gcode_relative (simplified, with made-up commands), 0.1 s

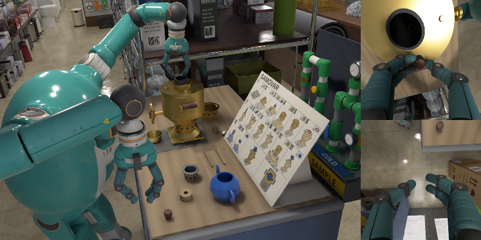R 360 -383 213, 0 0 -100, 93 36 0, 18, tips 0 -18 146, 12 17 147, -12 17 147. L 350 280 260, -7 1 -100, -100 -3 7, 17, tips 0 17 146, 12 -17 146, -12 -17 147. Base. Camera 564 -986 727, -15 87 -46, 99 13 -7

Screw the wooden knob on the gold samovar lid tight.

T1 G91 G1 X0.0 Y0.0 Z0.0 A0.0 B0.0 C0.0 S17.5
T2 G91 G1 X0.0 Y0.0 Z1.2 A0.0 B0.0 C2.3 S22.2
T2 M100 (thumb) 0.0 0.9 0.0
